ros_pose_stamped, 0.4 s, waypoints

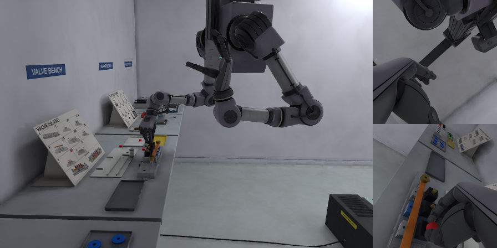R 329 -279 114, -3 -2 -100, 53 85 -4, 10, tips 15 33 124, 21 57 125, 5 58 125, -12 43 56, -28 40 51. L 244 277 573, 76 -17 62, 61 -13 -78, 96, tips 15 12 123, 26 -105 124, 5 -106 125, -16 -106 122, -40 -102 103. Base. Camera 519 1078 545, -27 -93 -24, -96 27 1
right_pose: {position: {x: 0.3287, y: -0.2793, z: 0.1140}, orientation: {x: -0.277, y: -0.961, z: 0.015, w: 0.012}}
right_gripper: {position: 0.0098}
right_thumb: {thumb_x: 0.0150, thumb_y: 0.0328, thumb_z: 0.1244}
right_index: {index_x: 0.0213, index_y: 0.0572, index_z: 0.1253}
right_middle: {middle_x: 0.0050, middle_y: 0.0580, middle_z: 0.1255}
right_ring: {ring_x: -0.0118, ring_y: 0.0426, ring_z: 0.0556}
right_little: {little_x: -0.0277, little_y: 0.0400, little_z: 0.0507}
left_pose: {position: {x: 0.2442, y: 0.2773, z: 0.5731}, orientation: {x: -0.270, y: 0.341, z: -0.703, w: 0.563}}
left_gripper: {position: 0.0960}
left_thumb: {thumb_x: 0.0150, thumb_y: 0.0120, thumb_z: 0.1231}
left_index: {index_x: 0.0259, index_y: -0.1055, index_z: 0.1244}
left_middle: {middle_x: 0.0050, middle_y: -0.1062, middle_z: 0.1253}
left_ring: {ring_x: -0.0161, ring_y: -0.1063, ring_z: 0.1217}
left_little: {little_x: -0.0397, little_y: -0.1021, little_z: 0.1032}
base: {forward: 0.0000, left: 0.0000, turn_left: 0.000}

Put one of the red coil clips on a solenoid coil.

right_pose: {position: {x: 0.3287, y: -0.2794, z: 0.1113}, orientation: {x: -0.277, y: -0.961, z: 0.013, w: 0.010}}
right_gripper: {position: 0.0000}
right_thumb: {thumb_x: 0.0165, thumb_y: 0.0465, thumb_z: 0.1204}
right_index: {index_x: 0.0204, index_y: 0.0497, index_z: 0.1227}
right_middle: {middle_x: 0.0050, middle_y: 0.0514, middle_z: 0.1223}
right_ring: {ring_x: -0.0116, ring_y: 0.0426, ring_z: 0.0555}
right_little: {little_x: -0.0275, little_y: 0.0400, little_z: 0.0507}
left_pose: {position: {x: 0.2442, y: 0.2773, z: 0.5732}, orientation: {x: -0.272, y: 0.344, z: -0.701, w: 0.562}}
left_thumb: {thumb_x: 0.0150, thumb_y: 0.0119, thumb_z: 0.1231}
left_index: {index_x: 0.0259, index_y: -0.1054, index_z: 0.1244}
base: {forward: -0.0004, left: 0.0002, turn_left: 0.000}
